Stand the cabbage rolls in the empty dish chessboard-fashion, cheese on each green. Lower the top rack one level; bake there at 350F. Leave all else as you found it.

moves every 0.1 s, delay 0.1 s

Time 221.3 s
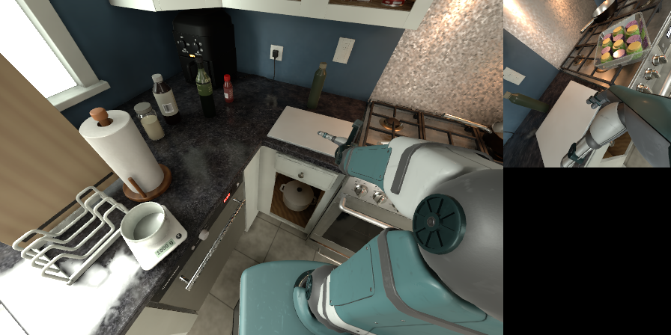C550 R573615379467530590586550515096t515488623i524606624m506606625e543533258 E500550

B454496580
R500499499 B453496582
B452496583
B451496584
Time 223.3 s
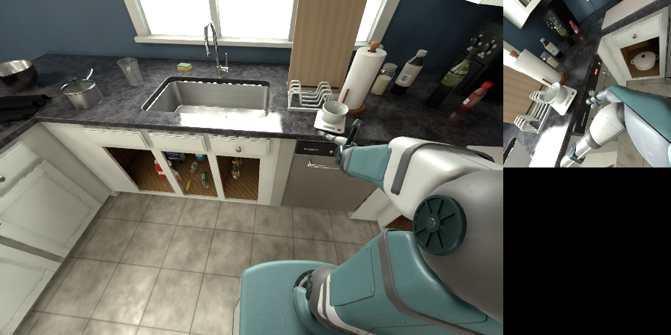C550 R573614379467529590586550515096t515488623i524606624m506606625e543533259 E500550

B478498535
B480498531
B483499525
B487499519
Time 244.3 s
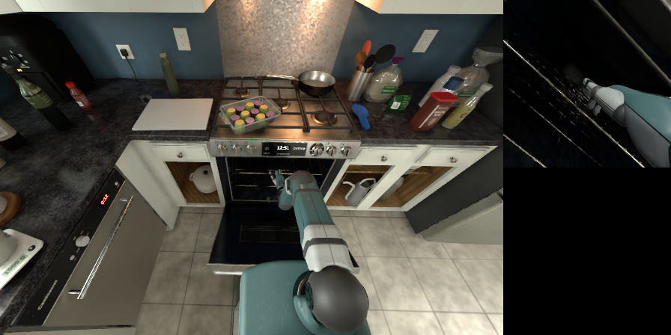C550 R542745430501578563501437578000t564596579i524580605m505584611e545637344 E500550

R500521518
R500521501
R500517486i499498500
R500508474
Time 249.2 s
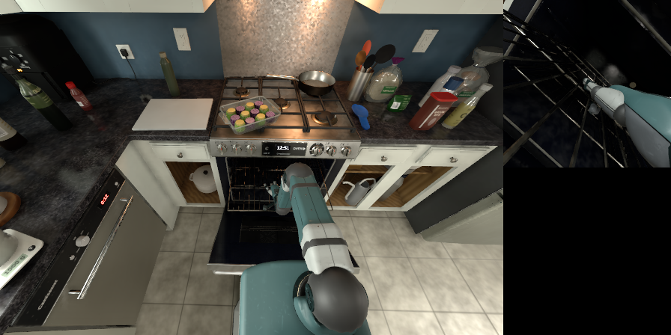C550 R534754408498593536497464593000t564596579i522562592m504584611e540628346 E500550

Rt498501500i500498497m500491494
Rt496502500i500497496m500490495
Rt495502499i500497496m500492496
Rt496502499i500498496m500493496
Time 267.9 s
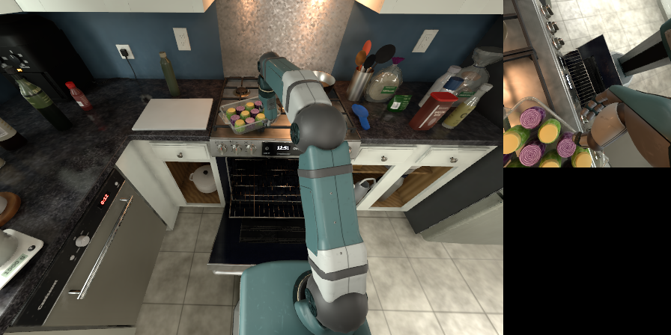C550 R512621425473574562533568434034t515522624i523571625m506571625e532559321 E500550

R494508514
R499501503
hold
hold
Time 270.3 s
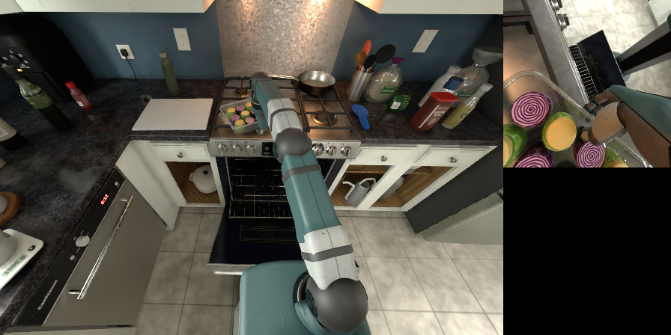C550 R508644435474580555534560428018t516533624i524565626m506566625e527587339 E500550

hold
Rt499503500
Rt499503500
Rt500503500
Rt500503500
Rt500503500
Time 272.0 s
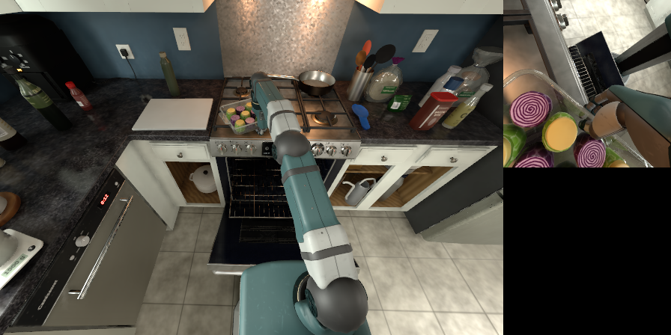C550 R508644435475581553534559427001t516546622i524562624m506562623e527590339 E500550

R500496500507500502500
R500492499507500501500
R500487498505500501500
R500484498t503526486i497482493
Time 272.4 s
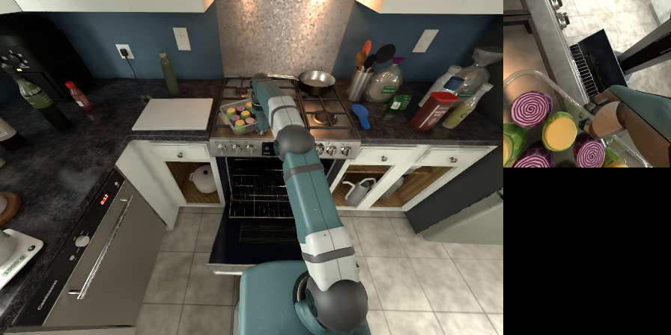C550 R508644434474578556534562429002t516546622i524563625m506563623e528583336 E500550

R499482498505500501500
R499481498
R500478497506500502500
R500483498507500502500t502524487i496481493
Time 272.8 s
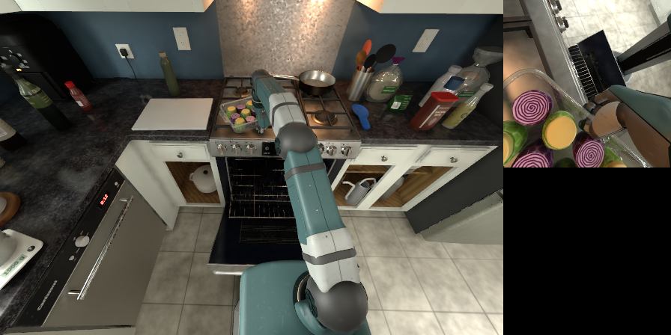C550 R508640433474578557534562429002t516547622i525564625m506564624e528580335 E500550

R500489499507500502500
R499494500506500502500
hold
hold
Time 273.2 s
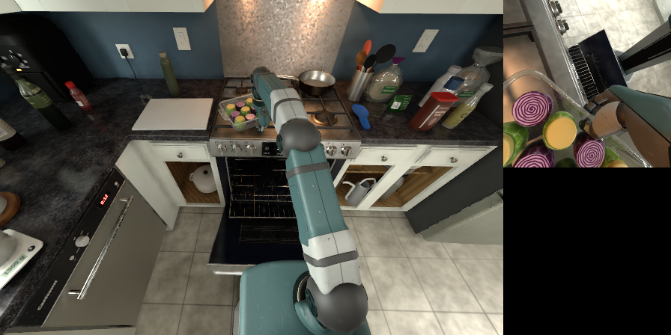C550 R508637433473576559533565431002t516547621i524564625m506564624e528576333 E500550

R499494499505500502500
hold
hold
hold
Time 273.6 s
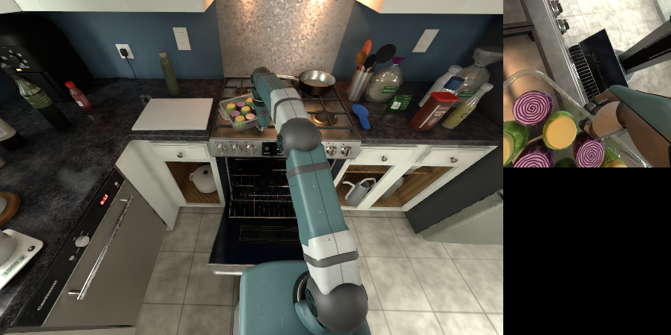C550 R508637433473576559533565432002t516547621i524564625m506564624e528576333 E500550

hold
R498493500
R497492500
hold
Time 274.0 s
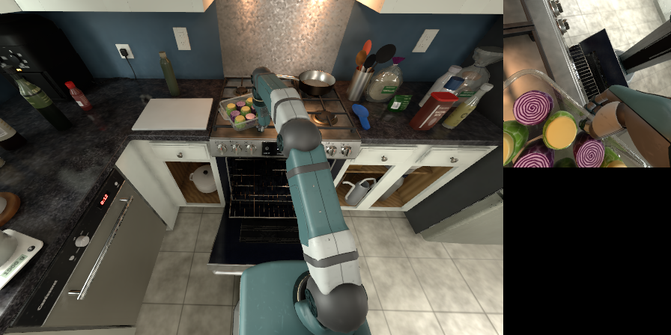C550 R508636433473576559533565432002t516547621i524564625m506564624e528576333 E500550

hold
Rt502523488i497480493
hold
R499493498
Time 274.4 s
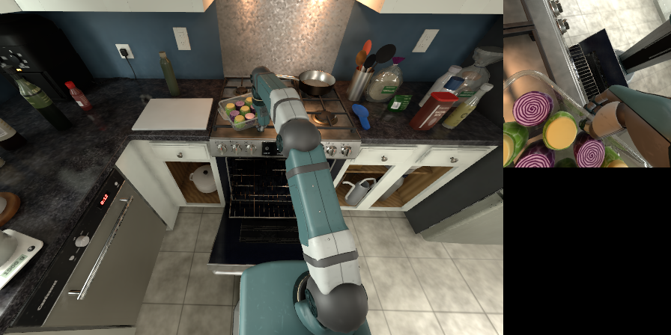C550 R508636433473576559533565432002t516547621i523564625m506564624e528576333 E500550

R501491489
R504489478504501502500
R508488468503501502500t504527485i498482494m500485494
R511490464503501502500
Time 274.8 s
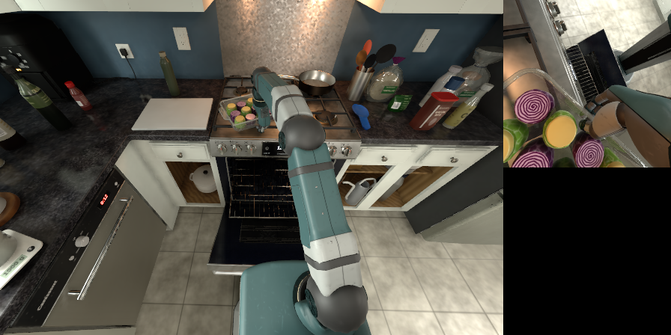C550 R509635429474576559533565431003t516547621i523565625m506564624e529570329 E500550

R513494462504502502500
R515495460504503502500
R516494459504503502500
R517494459504503502500
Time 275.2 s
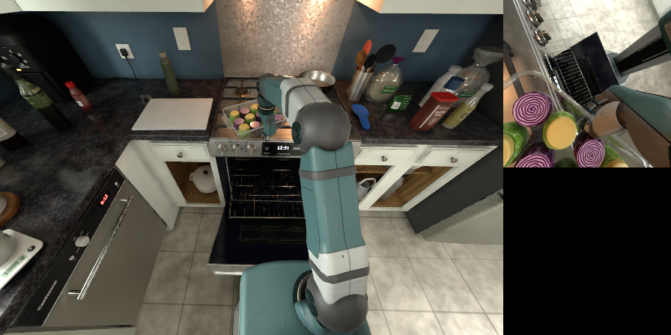C550 R515635413475576560531565430002t516548621i524565625m507565624e533555316 E500550

R516494460504503502500
R516495460503503502500
R515495459503503502500
R516495459504503502500
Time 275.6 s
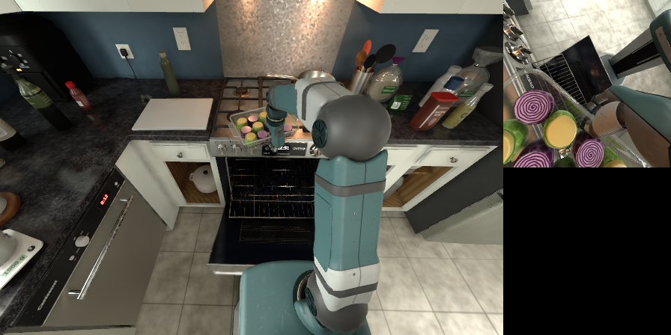C550 R523635395478577560527564428002t516548621i524565625m507565624e537542299 E500550

R516495460504503502500
R516496460504504502500
R515496460504504502500
R515496460504504502500
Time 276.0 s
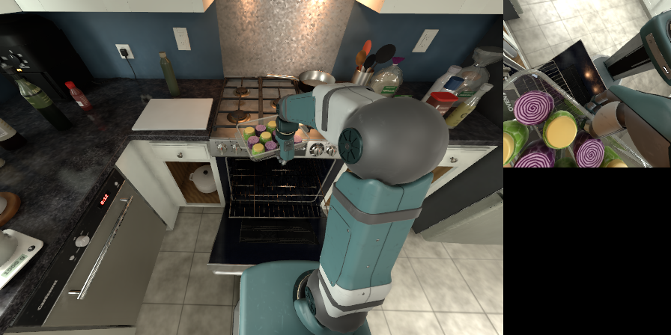C550 R530636380481576562524564427003t516548621i524565625m507565624e540538288 E500550

R516499460504504502500
R515503460504505502500
R515508462503505502500
R514512464503504502500
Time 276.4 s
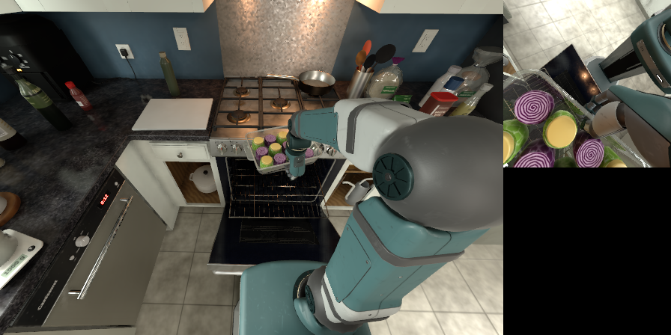C550 R537637363485576563519565426002t516548621i524565625m507565624e543534274 E500550

R512519468504504502500
R511525473504504502500
R508530478504504502500
R506534484504503502500
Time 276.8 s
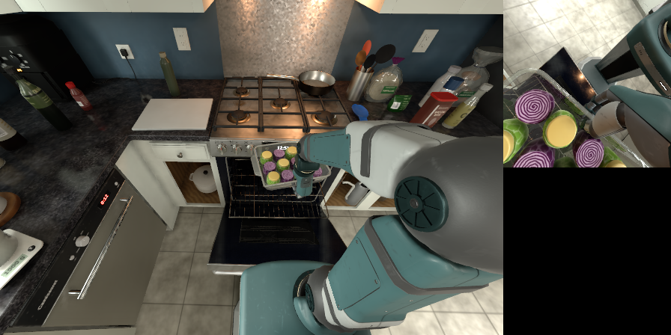C550 R543647350489576563515564425002t516548621i524565625m507565624e543534268 E500550

R504536489504502502500
R503536493
R502536496504501502500
R501537497
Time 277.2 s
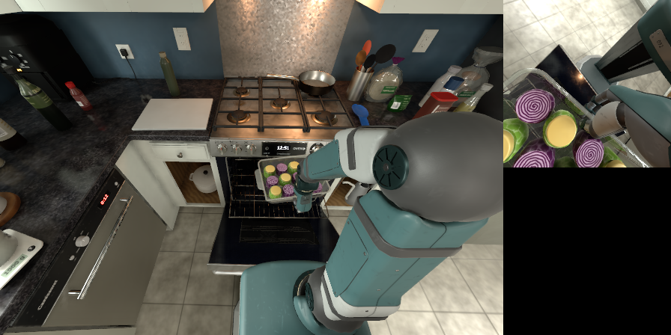C550 R546667346491577564512564424002t516548621i524565625m507565624e544537284 E500550

R500538498
R500537498
R500537498505501502500
R500537498
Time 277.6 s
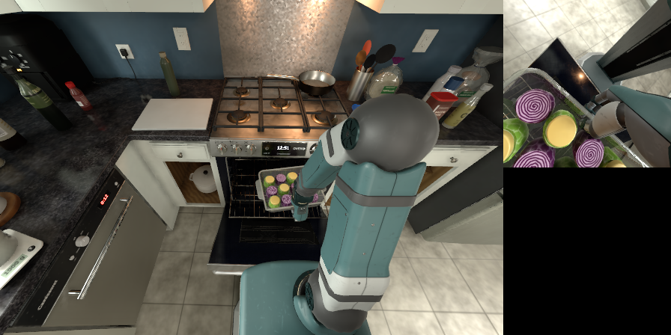C550 R546683345491577563511564424002t516548621i524565625m507565624e544542299 E500550

R500537498
R500537499
R500537499
R500537498504501502500
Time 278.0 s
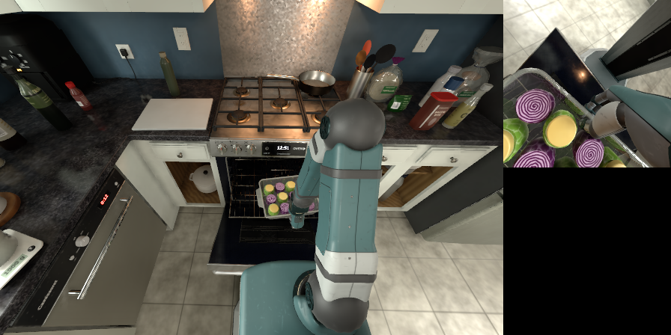C550 R547701346492577564511564424002t516548621i524565625m507565624e544555318 E500550

R500537498
R500538498
R500537498
R501537498
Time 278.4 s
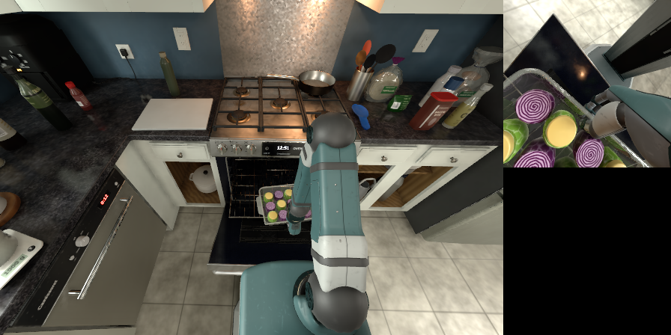C550 R547720346493577564510564424002t516548621i524565625m507565624e545572333 E500550

R501536501
R500534506
R500529514505501502500
R500523521
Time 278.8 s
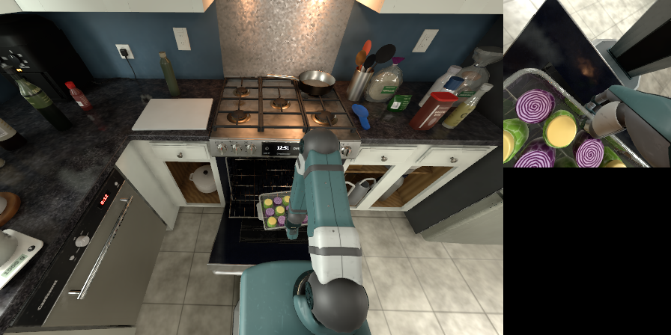C550 R548737347493577564510564424002t516548621i524566625m507565624e545590341 E500550

R499514527
R499508529
R499505530
R499504531
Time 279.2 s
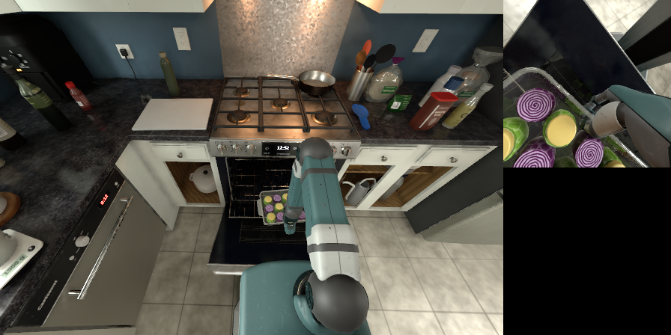C550 R548746358493577564509564424003t516548621i524566625m507565624e545599344 E500550

R499502532
R500500532
R500499532
R499498532
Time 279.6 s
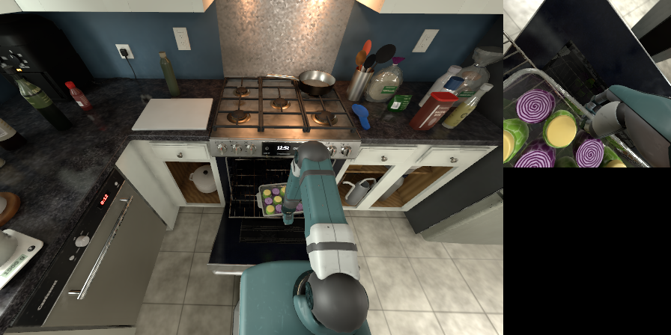C550 R548749372493577563509564424002t516548621i524566625m507565624e545603345 E500550

R499497533
R500497532
R500497533
R500497532506499502500
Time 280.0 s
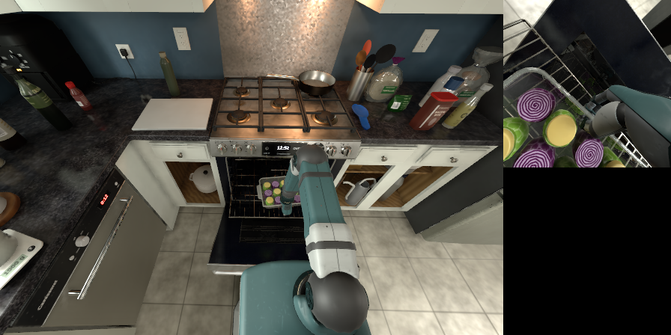C550 R549750386493577563509564424003t516548621i524566625m507565624e545608345 E500550

R499497531
R499497527
R499496516
hold
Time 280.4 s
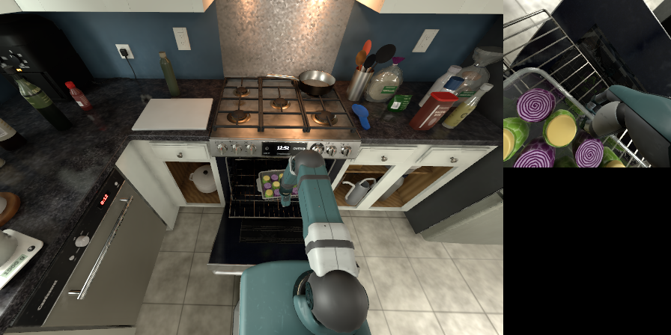C550 R548751400493577564510564424002t516548621i524566625m507565624e545614346 E500550

hold
hold
R500495500505500501500
hold
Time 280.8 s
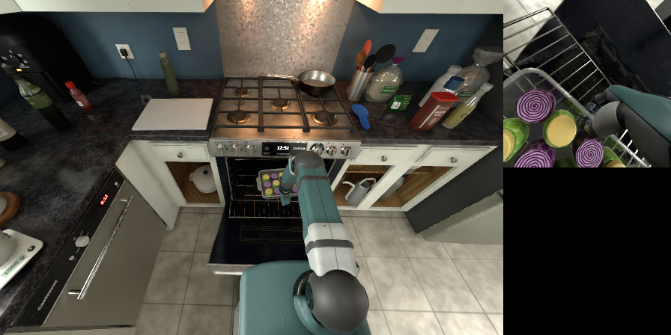C550 R548751401493576564510564424003t516548621i524566625m507565624e545615346 E500550

R499496500
R499500499
R499504499506500501500
R499506499
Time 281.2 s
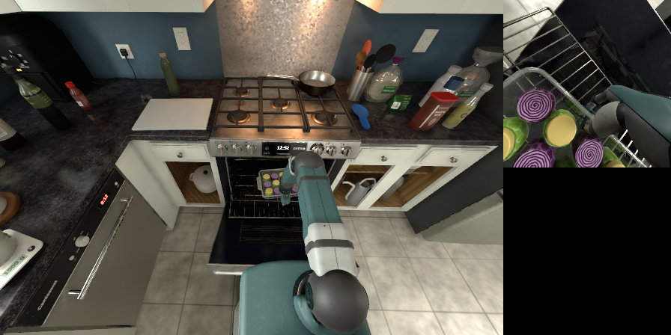C550 R549751401493576564510565424002t516548621i524566625m507565624e545615346 E500550

R499505499
R499505500
R499505499
hold
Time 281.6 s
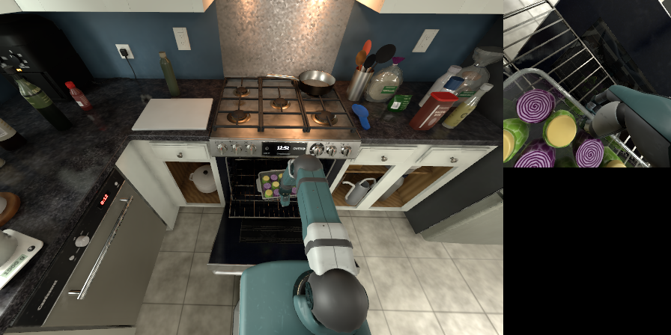C550 R549756401493576565510565425002t516548621i524566625m507565624e545619346 E500550

R500500499
hold
hold
R500503500501499500500t501514493i499490497m499492497
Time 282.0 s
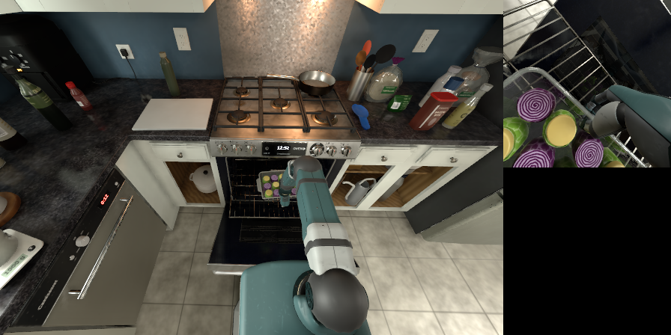C550 R548756401493576565509565425002t516548621i524565625m506564624e545620346 E500550

Rt501500500i500500501m500499500
Rt500498500i500502500m500502500
Rt500496500i500504500m501504500
Rt499483501i499509499m501510500
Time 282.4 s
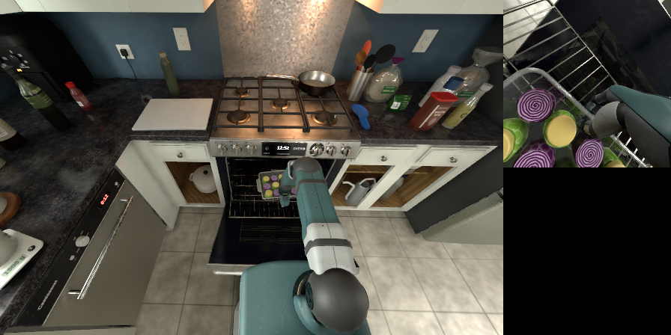C550 R548757402493577564510564424006t517545622i524567626m506566624e545621346 E500550

R500501499501500500500t499477502i499510500m501512501
Rt499482502i499509500m501513501
Rt499490501i499506500m501510501
R500500499t499495501m501508501
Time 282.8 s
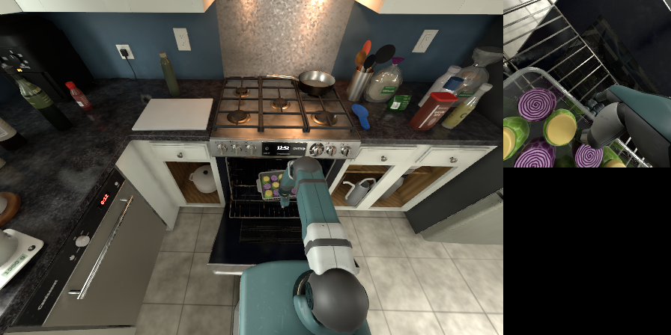C550 R548757402493576565510565425036t516526624i524577625m506576625e545621346 E500550

R500498499t499496501i499501500
R500496499t500499500i499499500m501502500
R500495499t500501500i499498500m501500500
R500489498i499496500m501498500
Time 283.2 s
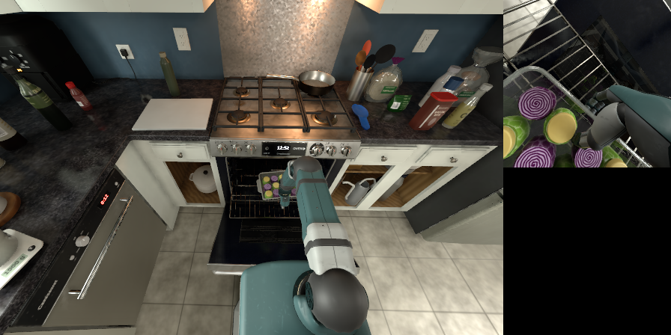C550 R548756402493576565510566425046t515520625i524581625m506583625e545620346 E500550

R500481497i499495500m501497500
R500476496i499495500
R501474495i500496500m500495500
R501473495i500495500m499492500
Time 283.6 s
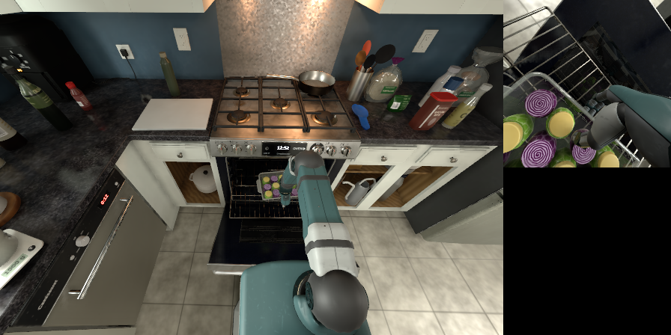C550 R548749401493575565510566425042t515522625i523577625m507580625e545613346 E500550

R501473495m499492500
R501479497i500496500
R500490499
R500498500i501499500
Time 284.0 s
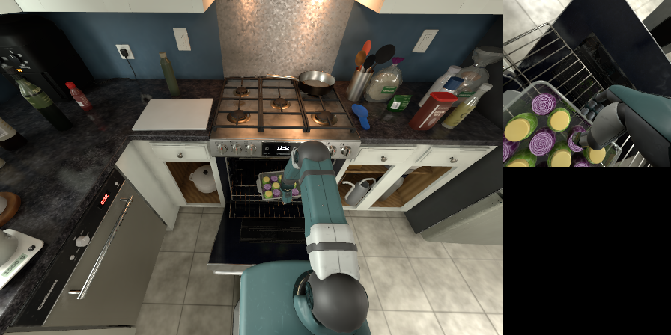C550 R549739399493575565510566425035t515522625i523572625m506572625e545602345 E500550

hold
hold
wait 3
R501501499
R502502499
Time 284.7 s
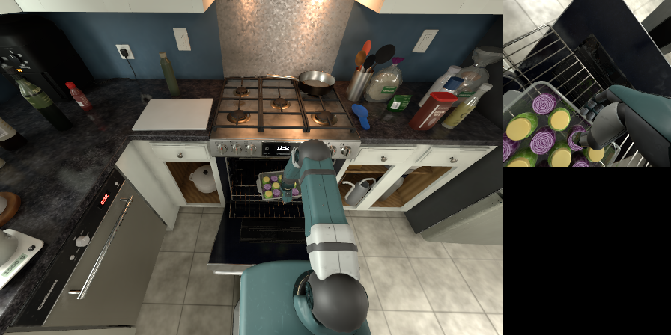C550 R549738398493576565510566425034t515522625i524571625m506571625e545601345 E500550

hold
hold
R499500498501500500500t500502500i500499500m500499500
R498502487505500500500t500506500i500495500m500495500
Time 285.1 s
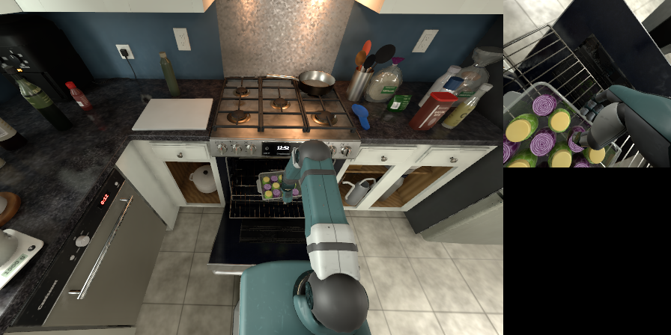C550 R549739398493575565510566425033t515522625i524571625m506571625e546602345 E500550

R496505475509500500500
R495507467512499500500t500506500i500495500m500495500
R494508463513499500500t500505500i500495500m500495500
R494508461513499500500t500505500i500495500m500495500
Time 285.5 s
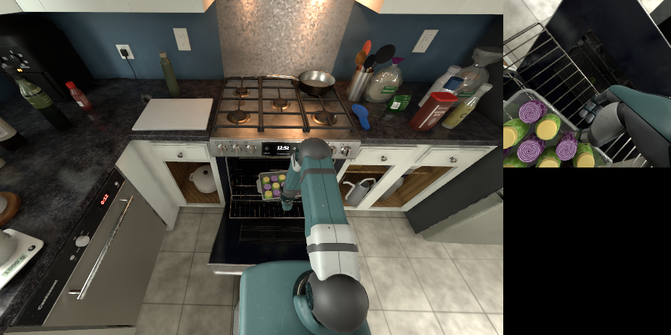C550 R548741387492565575511576435022t515529625i524565625m506565625e545599344 E500550

R493508460514498500500t500505500i500495500m500495500
R493509460515498500500t500505500i500494500m500495500
R494510462515498500500t500505500i500494500m500495500
R494516468514498500500t500505500i499494500m500495500
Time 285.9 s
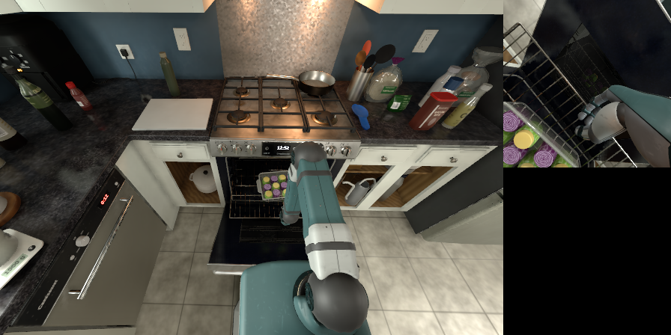C550 R545744369490546588512589455007t515535625i524557626m506558626e542607346 E500550

R494522476514498500500t500505500i499494500m500495500
R495527483513499501500t500506500i500495500m500495500
R496529488512499501500t500504499i500497499m500498499
R497529495510499500500t501516494i498491497m500492496
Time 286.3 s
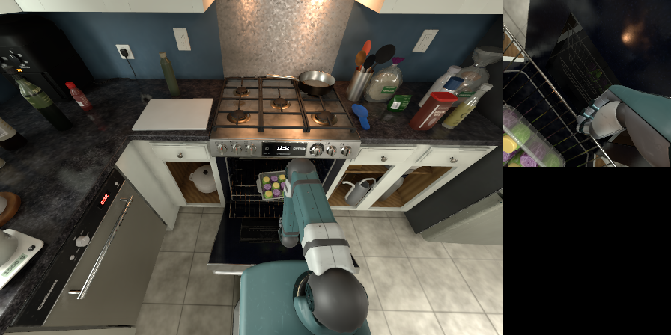C550 R542755361488528595512596473000t516541625i524552626m506553625e540628346 E500550

R498528501508499500500t503527487i496486494m499487493
R499517511t504529485i496485493m498486493
R500506521t502521490i497489495m498491495
R500500530500501500500t501512494i497494497m497496498
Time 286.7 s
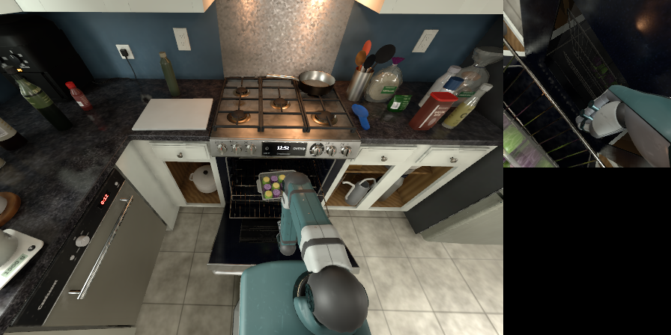C550 R542762364487521597512597480000t517545623i526549625m508549624e540639344 E500550

R500499534t500504498i497499500m498500500
R500498545t500500499i500502501m499502501
R499498552t501500499
R499498554501500500500
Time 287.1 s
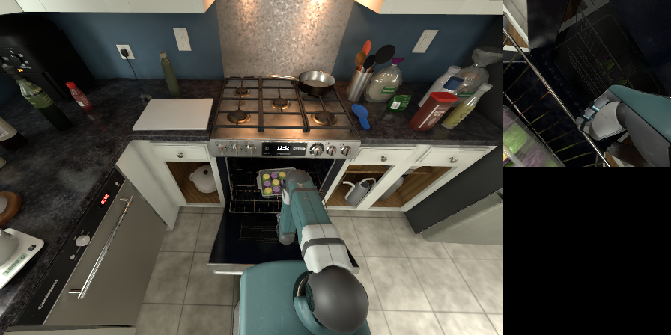C550 R542762377488522597512597479000t514542623i524548625m505551624e541636345 E500550

R499497554t501502499
R499498552i501503501
R498498550
R498497551501500500500
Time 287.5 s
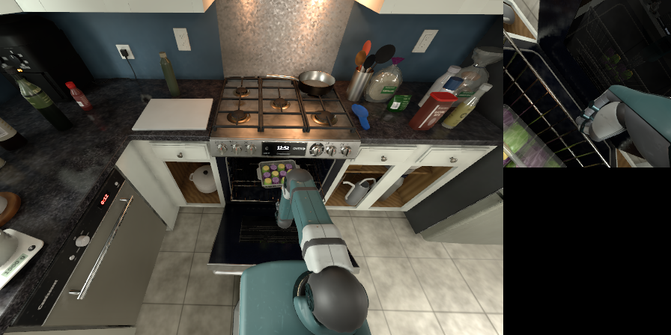C550 R542762399489522597512597480000t515542623i524549625m505551625e541635345 E500550

R499497551
R499497551m501499500
R498497550500500500500
R498497547
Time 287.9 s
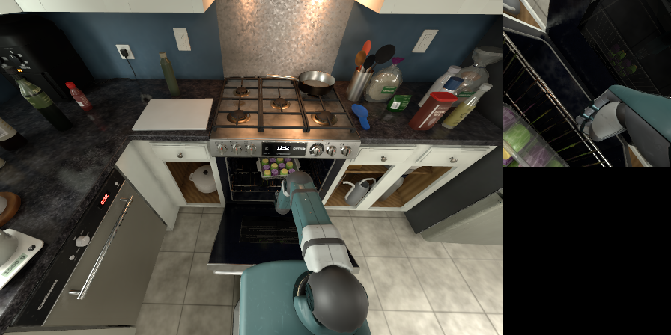C550 R543762415489521597512597480000t515542623i525550625m506551625e542638344 E500550

R498497543501500500500
R498497534i500499500
R499497526
R499497523t500502500
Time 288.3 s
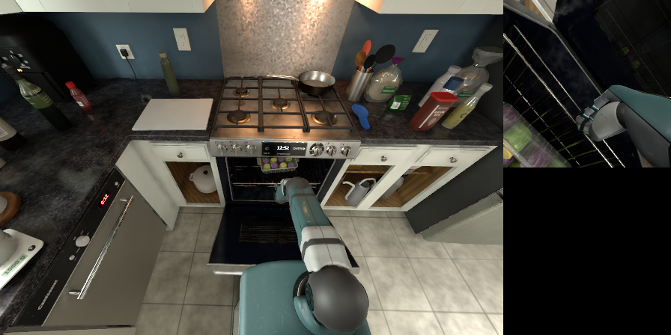C550 R543762430490522597511597480000t515542623i525550626m506551625e542645342 E500550

R499498521
R498498515
Ri499499499
Rt500502499
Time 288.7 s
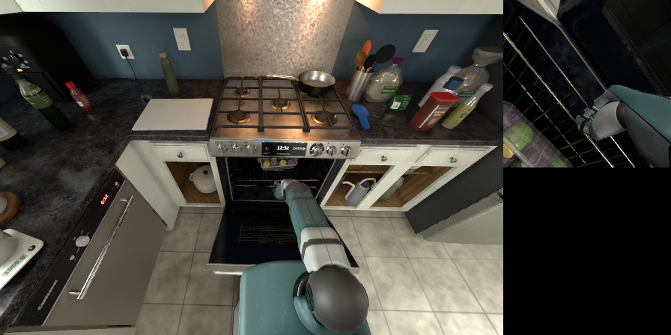C550 R543761435490521597511597480000t515542623i525551626m506551625e542649341 E500550

Ri499498499
R499499501
Rt500502500
Ri499498499
hold
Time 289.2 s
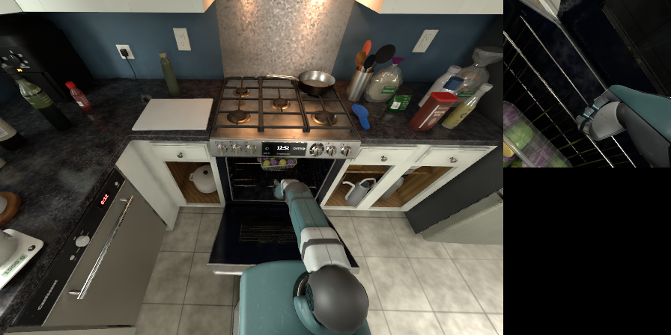C550 R542761436489521597512597480000t515542623i525550625m506551625e542649341 E500550

R500500497t500503499
R500499482
R502498465
R507495453500501500500t499494501i500505501m500506501
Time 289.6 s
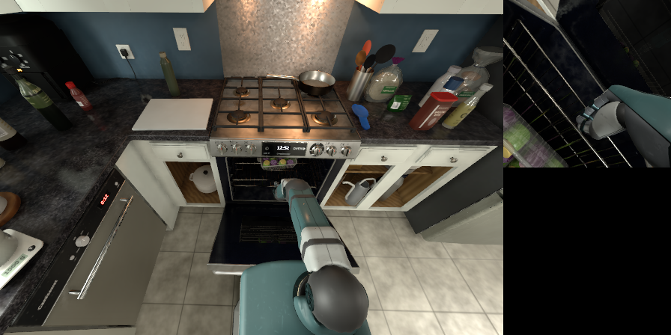C550 R542761430489521597512597480000t515543623i525551625m506551625e542646342 E500550

R514492449500502500500t499480502i501517502m500517501
R520490449501503500500t500474501i501524501m501527500
R523489451501504500500t500477500i500523500m500521500
R525488452501505500500i498515498m500513499
